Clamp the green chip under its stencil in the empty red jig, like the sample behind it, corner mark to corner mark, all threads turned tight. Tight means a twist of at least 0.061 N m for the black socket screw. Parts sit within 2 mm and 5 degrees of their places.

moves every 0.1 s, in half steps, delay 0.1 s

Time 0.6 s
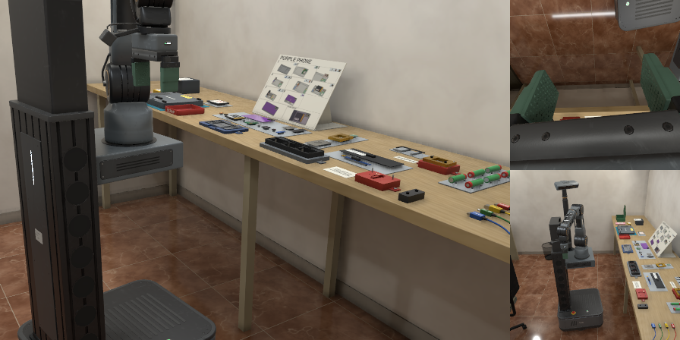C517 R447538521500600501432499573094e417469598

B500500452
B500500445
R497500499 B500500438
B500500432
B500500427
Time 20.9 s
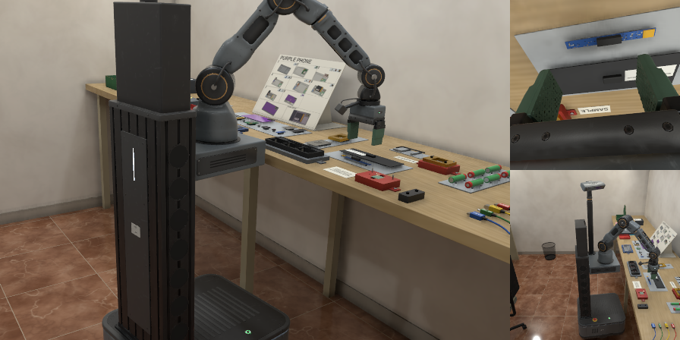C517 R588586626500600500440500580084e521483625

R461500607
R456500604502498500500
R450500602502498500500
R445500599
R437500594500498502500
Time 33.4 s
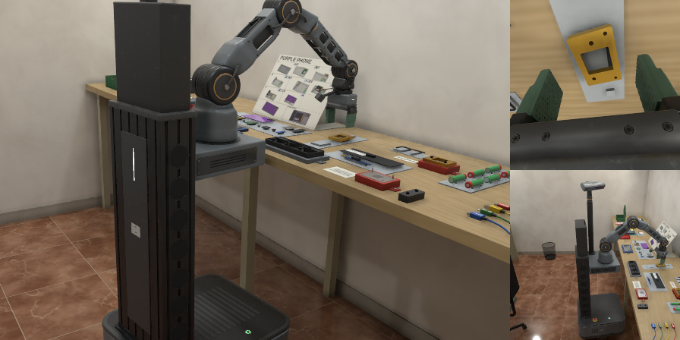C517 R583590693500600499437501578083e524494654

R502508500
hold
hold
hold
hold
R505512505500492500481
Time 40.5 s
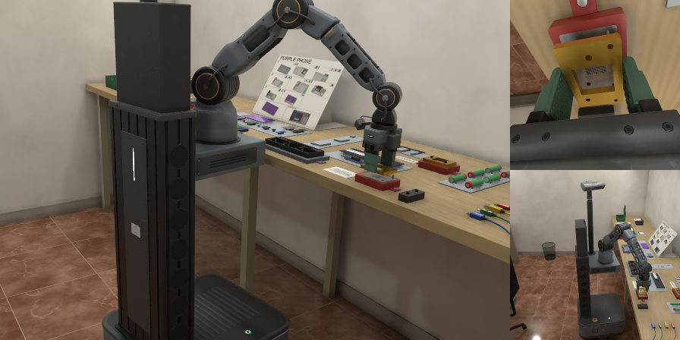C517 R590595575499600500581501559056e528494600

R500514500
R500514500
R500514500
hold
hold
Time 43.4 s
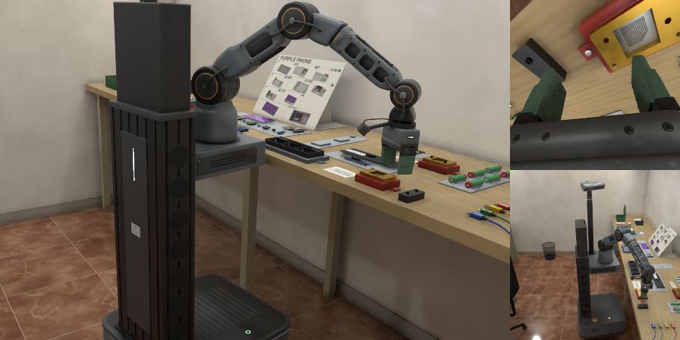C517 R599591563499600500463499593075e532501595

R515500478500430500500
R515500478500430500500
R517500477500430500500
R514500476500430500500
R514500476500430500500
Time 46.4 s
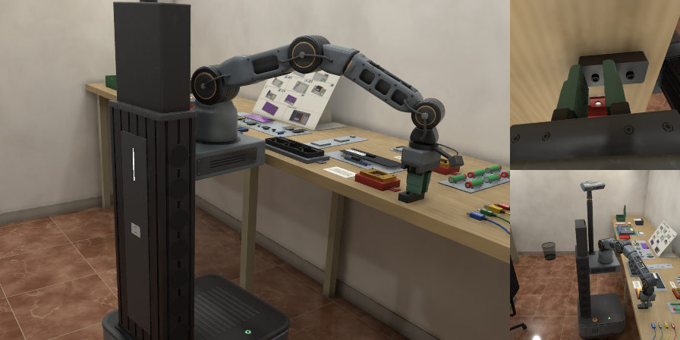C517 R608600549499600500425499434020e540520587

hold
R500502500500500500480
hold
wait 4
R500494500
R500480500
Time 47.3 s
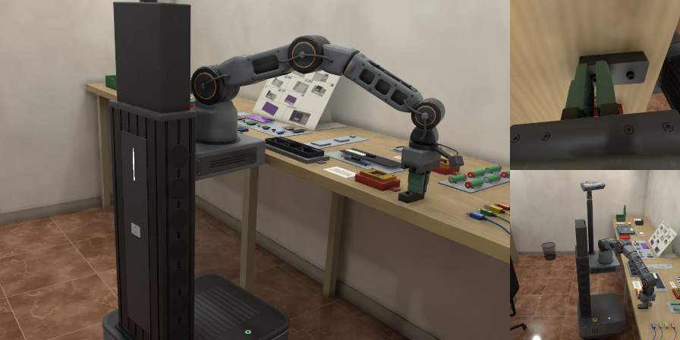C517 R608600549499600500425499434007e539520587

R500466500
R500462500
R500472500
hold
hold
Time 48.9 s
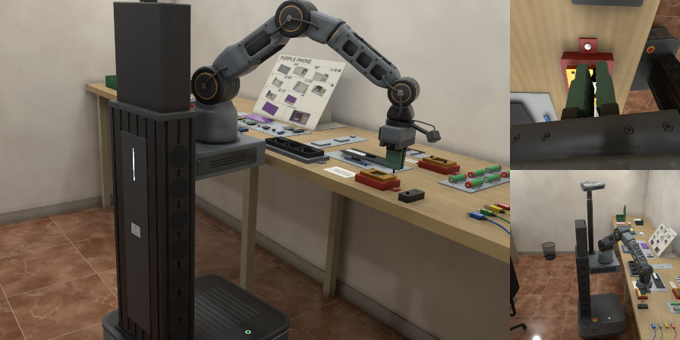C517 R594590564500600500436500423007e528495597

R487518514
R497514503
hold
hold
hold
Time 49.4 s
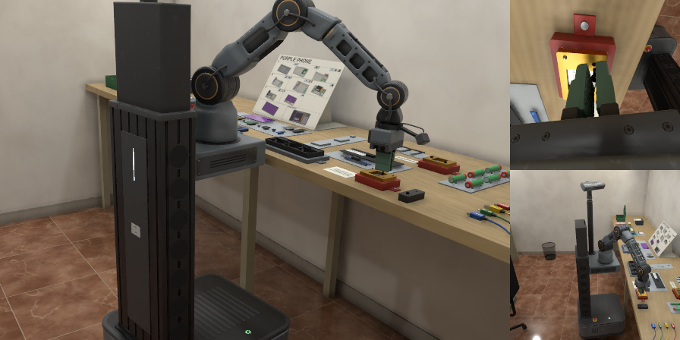C517 R591592567499600500438499421007e528495597

R502506500
R502510500
R502512500
R500510500
hold
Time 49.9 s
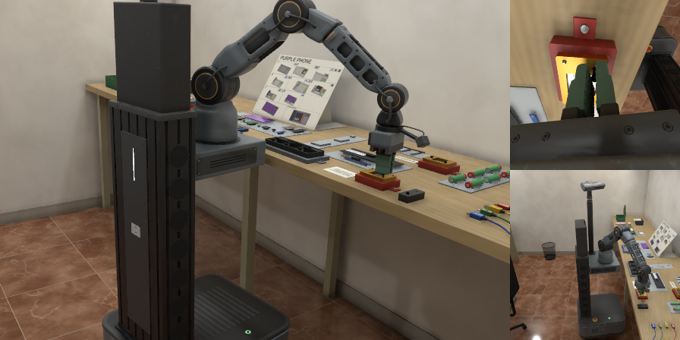C517 R591595567499600500438499421007e529496597

R500502500
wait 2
R500508500
R500514500500508500500
R500512500500548500500
R500504500500594498500
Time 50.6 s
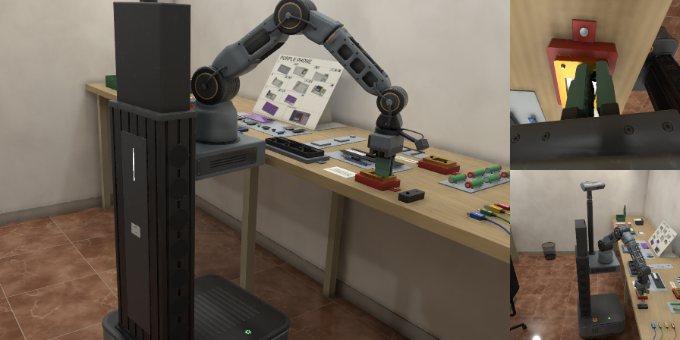C517 R591596567499600500434499425007e530497596

R500502500500618498500
R500502500500622500500
R500502498500622500500
R500502498500622500500
R498502499500622500500
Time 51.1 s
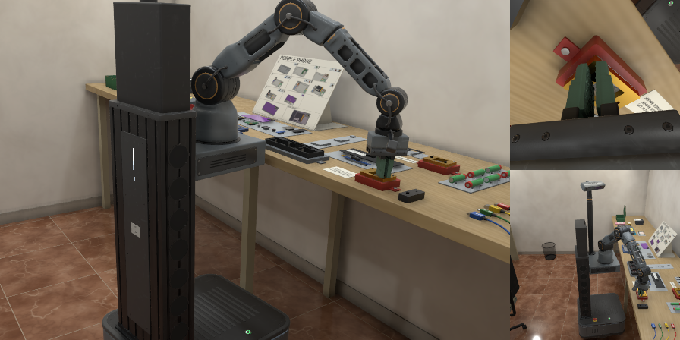C517 R591597567499600500402499519007e529497596

R498502500500622500500
R498502499500622500500
R498502499500622500500
R498502499500622500500
R498502499500622500500
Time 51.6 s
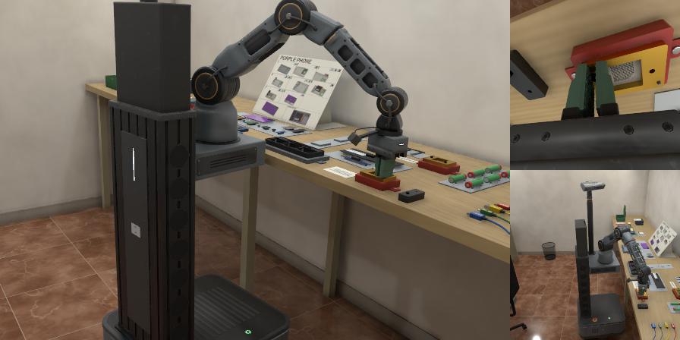C517 R591597567499600500473500596007e529497596

R498502499500622500500
R498502499502622500500
R498502500502622500500
R498502500500622500500
R498502500500622502500
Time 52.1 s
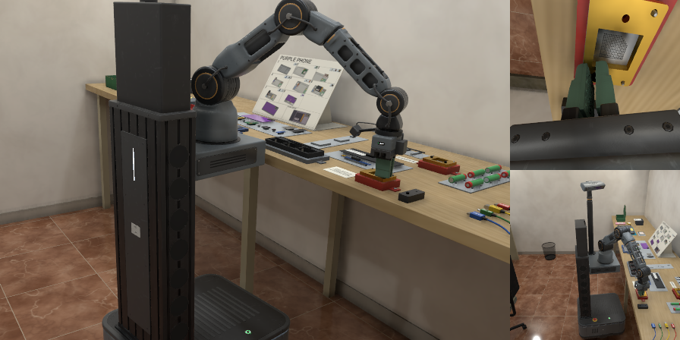C517 R591597567499600500573500568007e529497596

R498502500500622500500
R498502500500622500500
R498502500500622500500
R498502500500622500500
R498502500500620500500
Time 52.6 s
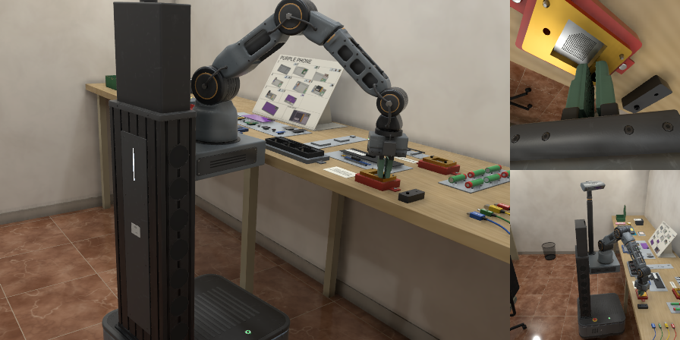C517 R591597567499600500594501465007e529497596

R498502500500620500500
R500502500500622500500
R500502500500622500500
R500500500500616500500
R500500500500588498500
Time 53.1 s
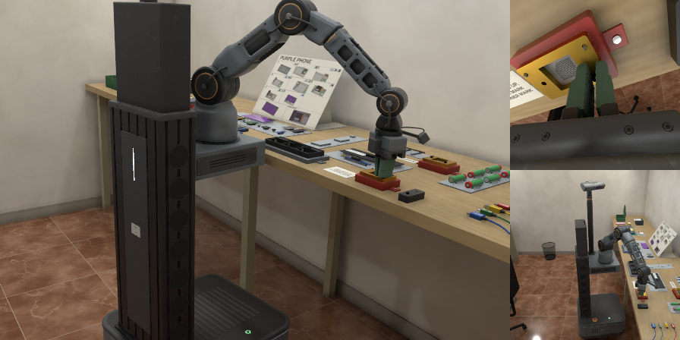C517 R591597567499600500513500401007e529497596

R500500500500556500510
R500500500500528500505
hold
hold
hold
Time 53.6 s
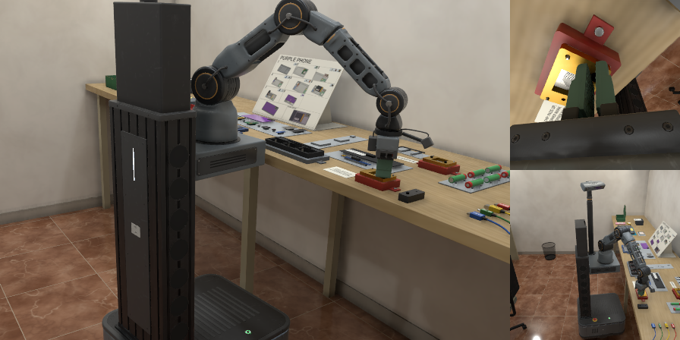C517 R591597567499600500477500403011e529497596

hold
R500500500500492500500
R500500500500454500500
R500502500500412500500
R500502500500390500500
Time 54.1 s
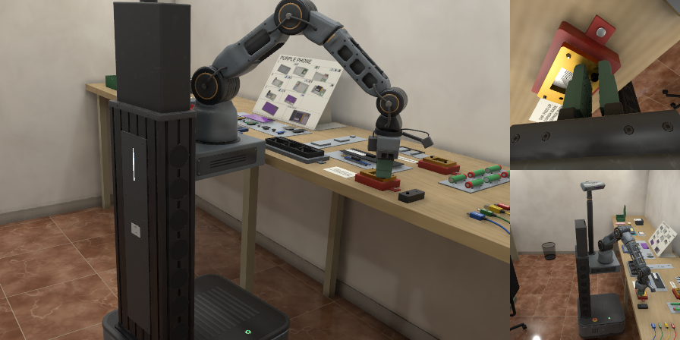C517 R591597567499600500499500400012e529497596

R500500500500386500500
R500500500500386500500
R500500500500386500500
R500500500500384500500
R500500500500384500500
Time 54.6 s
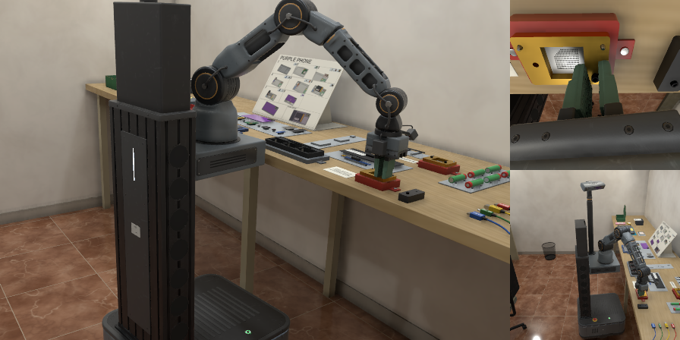C517 R591597567500600500585501447012e529497596

R500500500500386502500
R500500500500386502500
R500500500500386500500
R500500500500386500500
R500500500500386500500
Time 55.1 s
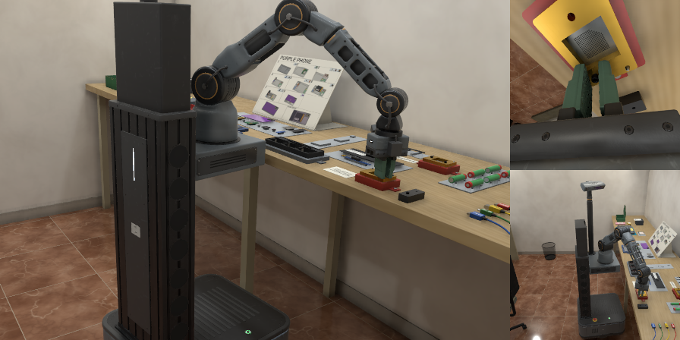C517 R591597567499600500589501546012e530497596

R500500500500384500500
R498500500500384500500
R498500500500386500500
R500500500500386502500
R500500500500386502500
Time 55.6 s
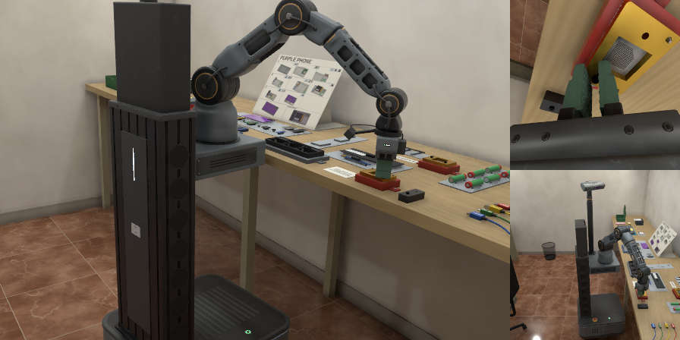C517 R591597567499600500506500600012e530497596

R500500500500386500500
R500500500500384500500
R500500500500384500500
R500500500500386500500
R500500500500386500500
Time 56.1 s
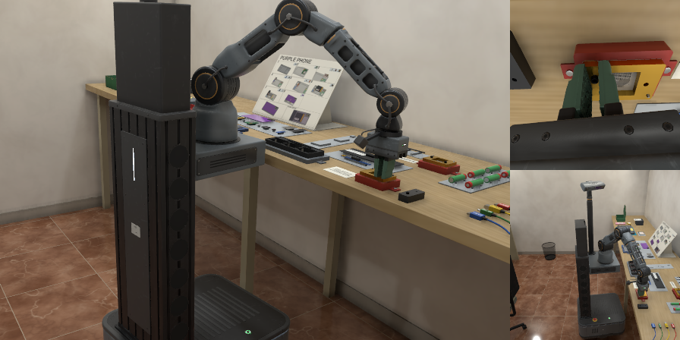C517 R591597567499600500417499555012e530497596

R500500500500390500500
R500500500500416500500
R500500500500446500500
R500498500500474500500
hold
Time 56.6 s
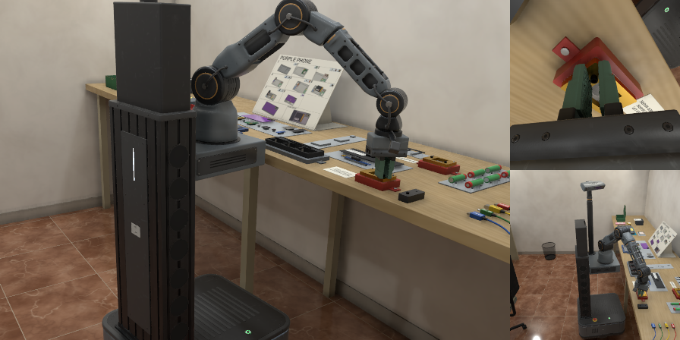C517 R591597567499600500401499485012e530497596

R500500500
hold
hold
hold
R500500500500500500488
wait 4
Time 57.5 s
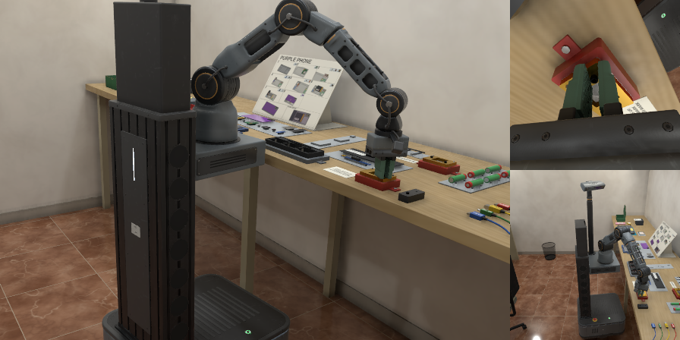C517 R591597567499600500401499483007e530497596

hold
R498500500500524500500
R498500500500568500500
R498500500500602500500
R498500500500614500500
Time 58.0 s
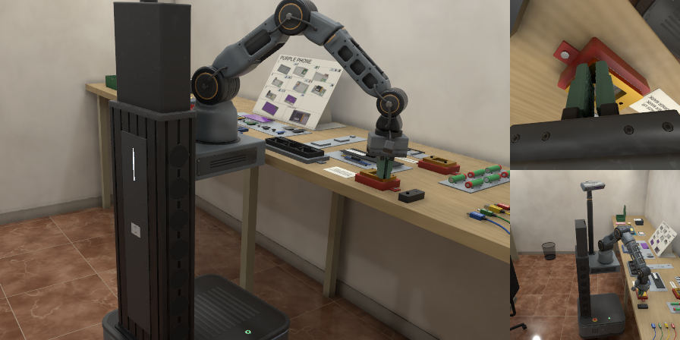C517 R591597567499600500403499525007e530497596

R498500500500616500500
R498500500500616500500
R498500500500614500500
R498500500500614500500
R498500500500614500500
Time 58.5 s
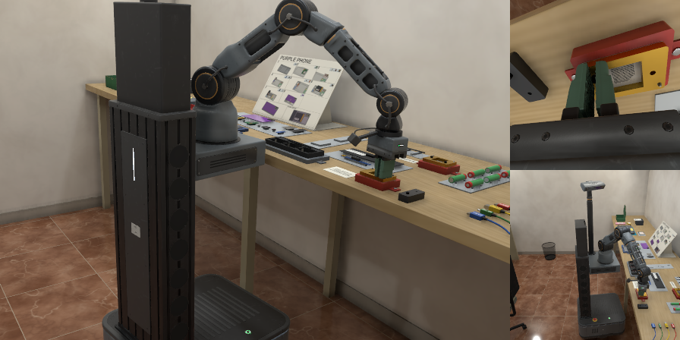C517 R591597567499600500472500596007e530497596

R500500500500616500500
R500500500500616500500
R500500500500614500500
R500500500500614500500
R500498500500614500500
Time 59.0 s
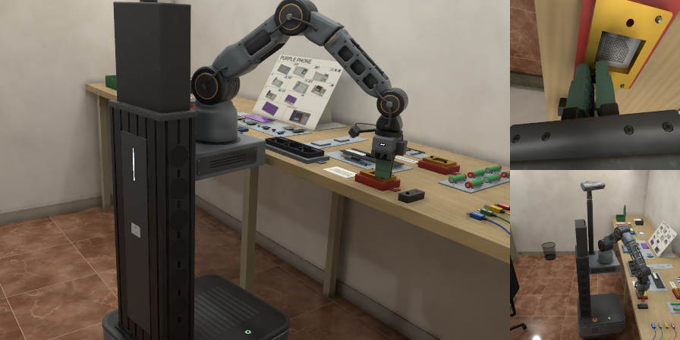C517 R591597567499600500568501573007e530497596

R500498500500614500500
R500498500500616498500
R500498500500616498500
R498498500500614500500
R498498500500614500500
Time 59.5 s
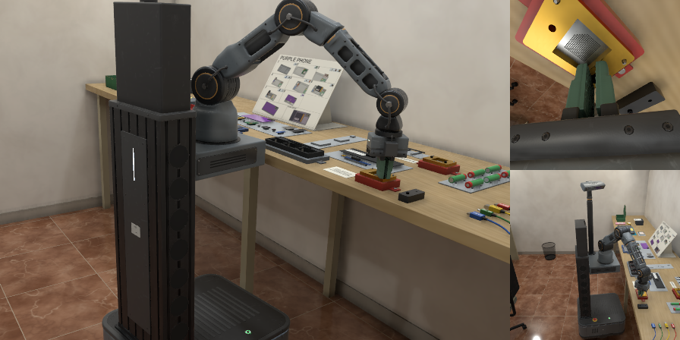C517 R591597567499600500598501479007e530497596

R498498499500614500500
R498498499500616500500
R498498500500616500500
R498498500500614500500
R498498500500614500500
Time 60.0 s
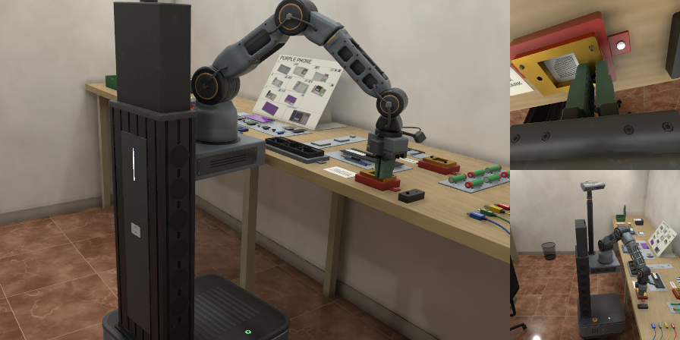C517 R591597567500600501531501405007e530497596

R498498500500598500500
R498498500500570500500
R498498500498538500510
R498498500498516500505
hold
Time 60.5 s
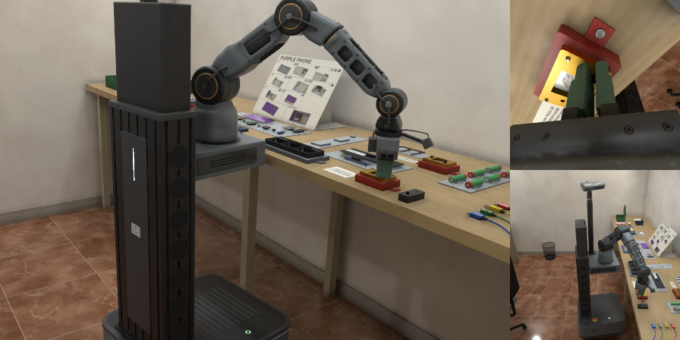C517 R591597567500600500477500403007e530497596

hold
hold
hold
R500500500500474502500
R500500500500430502500
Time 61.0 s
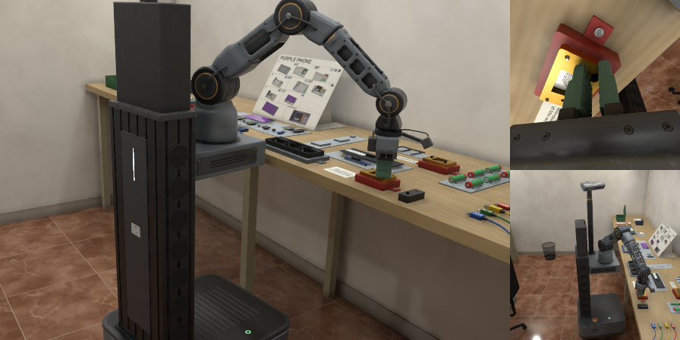C517 R591597567499600500483500401012e529497596

R500500500500398500500
R500500500502388500500
R500500500500386500500
R500500500500386500500
R500500500500384500500
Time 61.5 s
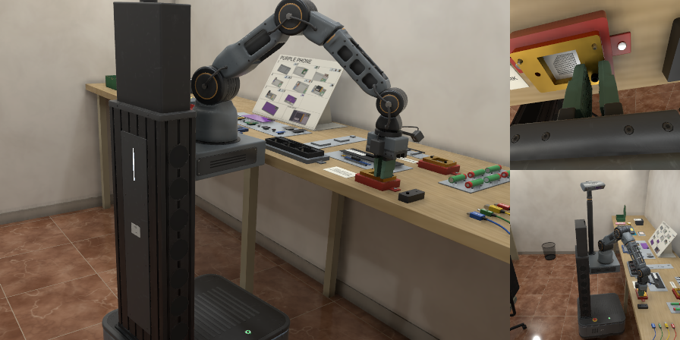C517 R591597567499600500572500431012e529497596

R500500500500386500500
R500500500500386500500
R500500500500386502500
R500500500500384502500
R500500500500384500500
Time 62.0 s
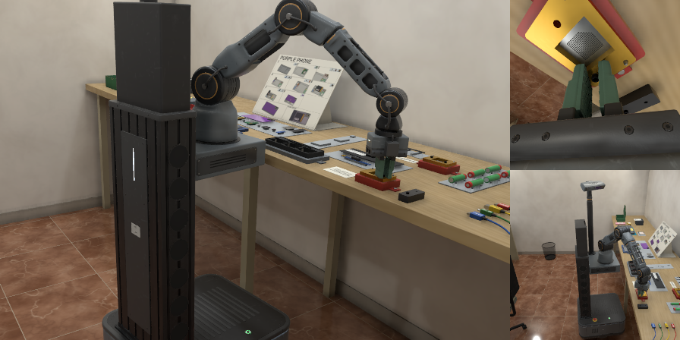C517 R591597567499600500596501527012e530497596

R500500500500386500500
R500500500500386500500
R500500500500386500500
R498500500500386500500
R498500500500386500500
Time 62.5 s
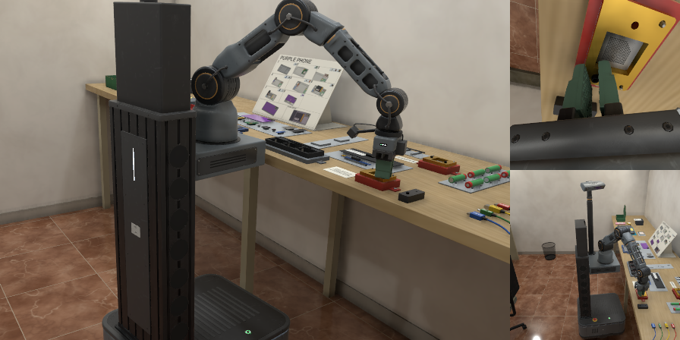C517 R591597567499600500526500597012e530497596

R500500500500384502500
R500498500500384502500
R500500500500386500500
R500500500500386500500
R500500500500386500500
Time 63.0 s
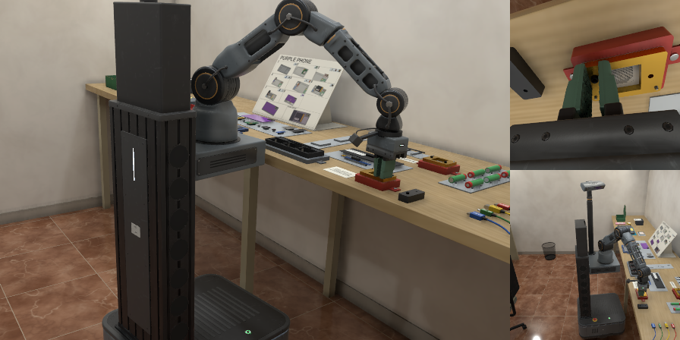C517 R591597567499600500430499572012e530497596

R500500500500386500500
R500500500500384500500
R500500500500400500500
R500500500500430500500
R500500500500462500500
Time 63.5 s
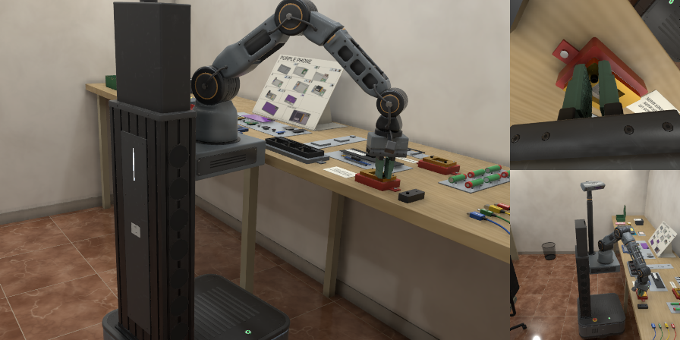C517 R591597567499600500401499490012e530497596

hold
R500500500500496500500
hold
hold
R500500500500502500488
hold
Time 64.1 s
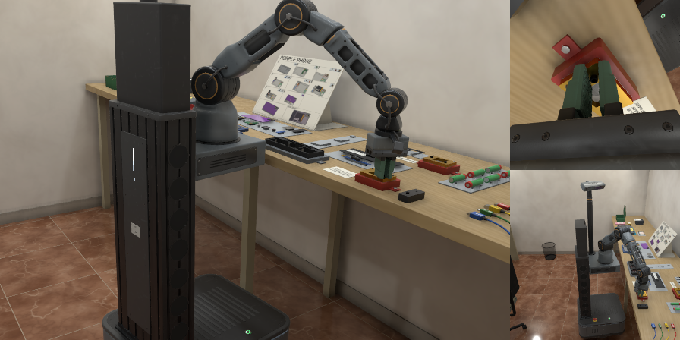C517 R591597567499600500401499483012e530497596

hold
hold
hold
hold
R498498500500524500500
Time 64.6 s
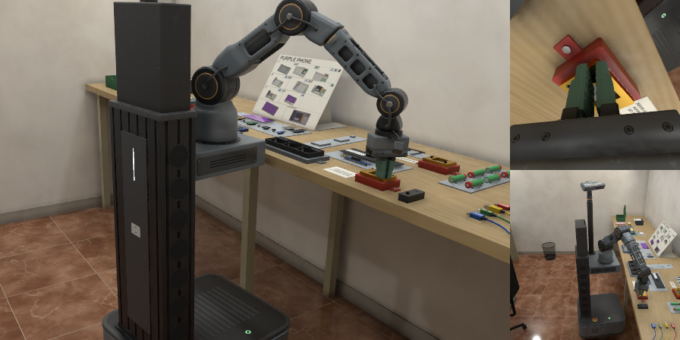C517 R591597567499600500401499484007e530497596

R498498500500568500500
R498498500500602500500
R498498500500614500500
R498498500500616500500
R498498500500616500500
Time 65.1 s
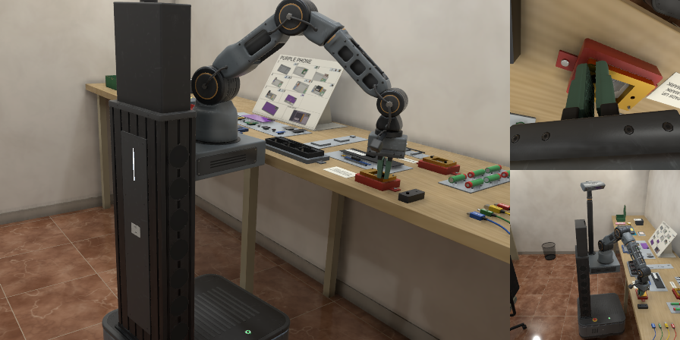C517 R591597567499600500415499553007e530497596

R498498500500616500500
R498498500500616500500
R498498500500616500500
R498498500500616500500
R498498500500616500500
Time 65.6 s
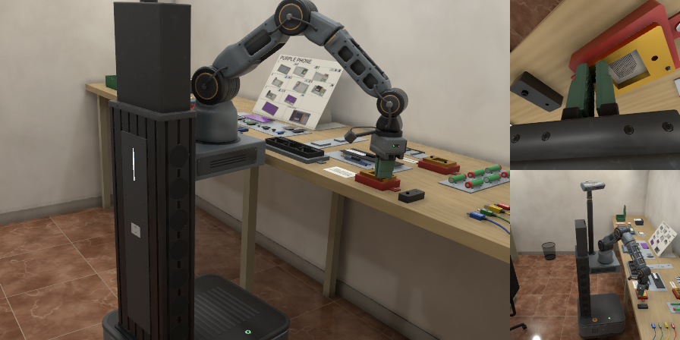C517 R591597567499600500502500600007e530497596

R500498500500616500500
R500498500500616500500
R500498500500616500500
R500498500500614500500
R500498500500614500500
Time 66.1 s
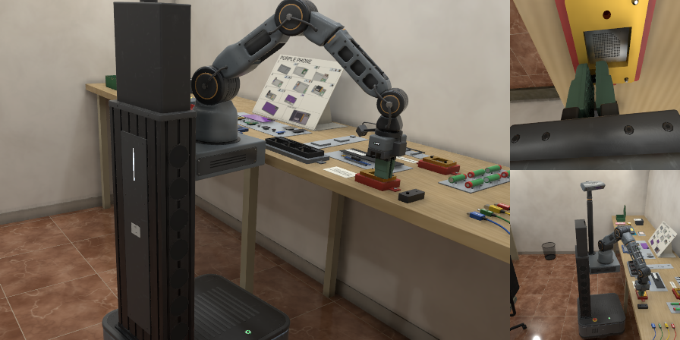C517 R591597567499600501587501549007e530497596

R498498500500614500500
R498498500500614500500
R498498500500616500500
R498498500500616500500
R498498500498614500500
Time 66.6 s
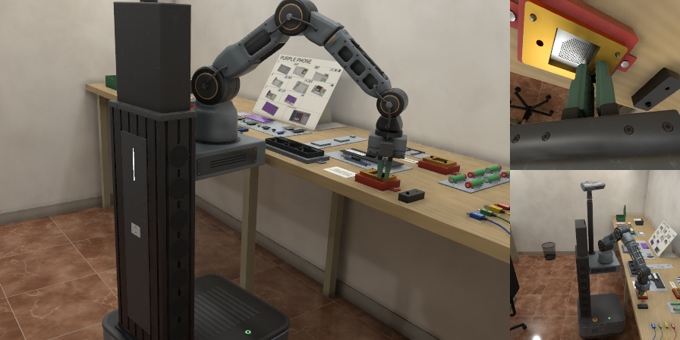C517 R591597567499600501586501449007e530497596

R498498500498614500500
R498498500500614500500
R498498500500614500500
R498498500500598500500
R498498500500570500500
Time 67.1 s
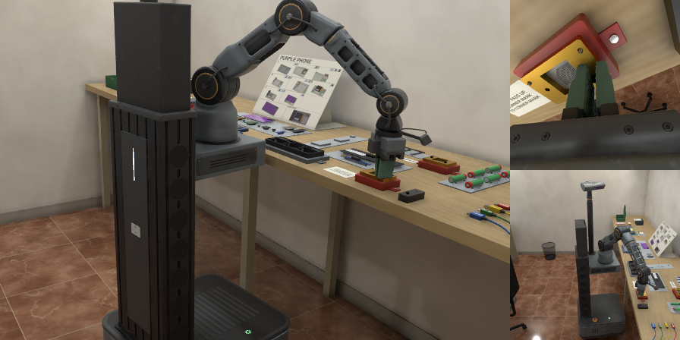C517 R591597567499600500502500400007e530497596

R498498500500540500510
R498498500500516500505
hold
hold
R500500500500476500500
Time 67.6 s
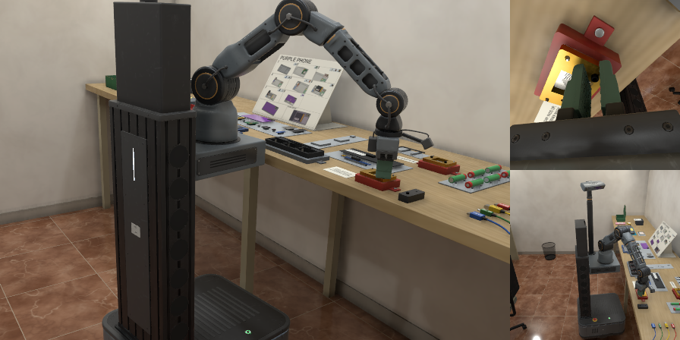C517 R591597567499600500477500403017e530497596

R500500500500432500500
R500500500500398500500
R500500500500386500500
R500500500500386500500
R500500500500386500500
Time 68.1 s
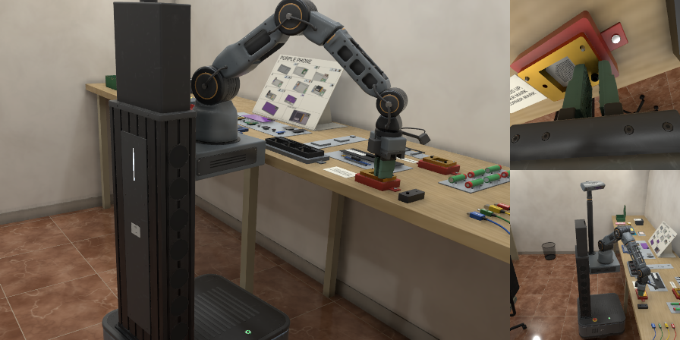C517 R591597567499600500548501412012e530497596

R500500500500384500500
R500500500500384500500
R500500500500386500500
R500500500500386500500
R500500500500386500500
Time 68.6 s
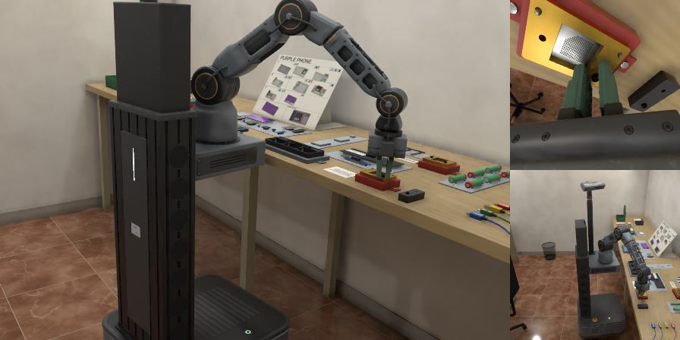C517 R591597567499600500600501496012e530497596

R500500500500384500500
R500500500500384500500
R500500500500386502500
R500500500500386502500
R500500500500386500500
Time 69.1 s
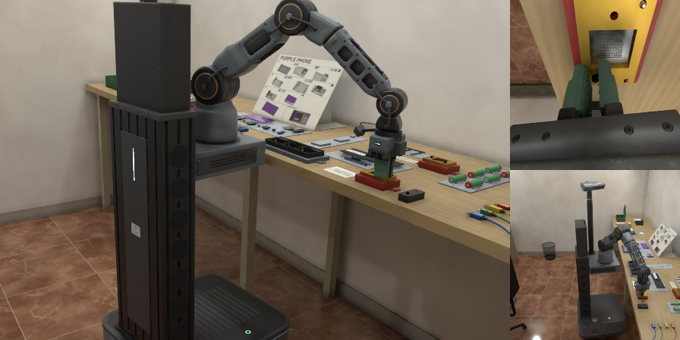C517 R591597567499600501554500584012e530497596

R500498500500386500500
R500498500500386500500
R500500500500384500500
R500500500500384500500
R500500500500386500500
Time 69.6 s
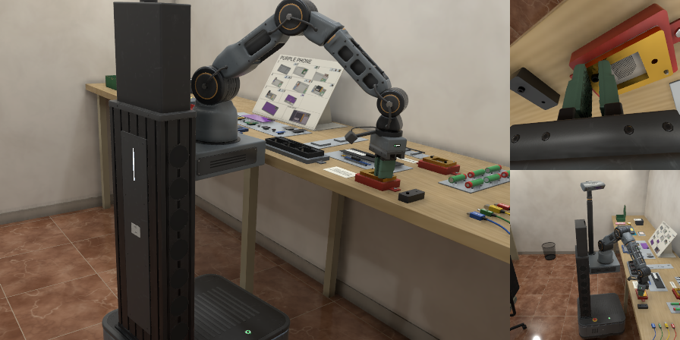C517 R591597567499600500455499589012e530497596

R500500500500386500500
R500500500500386500500
R500500500500386500500
R500500500500402500500
R500500500500430500500
